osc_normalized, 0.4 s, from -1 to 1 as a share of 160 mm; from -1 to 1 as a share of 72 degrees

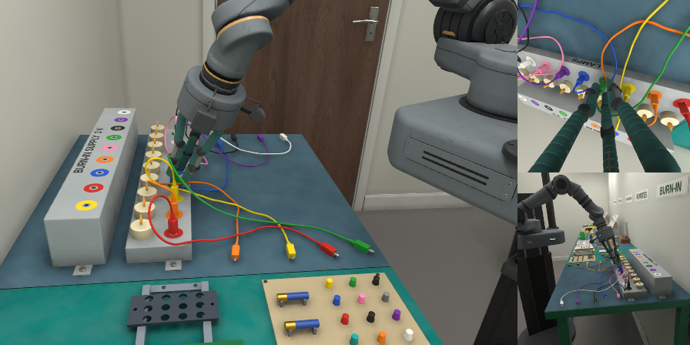R 431 385 66, 39 17 -90, -83 -37 -43, 19. Base. Camera -219 686 415, 72 -54 -44, -57 -82 6

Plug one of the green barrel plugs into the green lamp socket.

[0.000, -0.001, 0.025, 0.000, 0.000, 0.000, 0.71, 0.000, 0.000, 0.000]
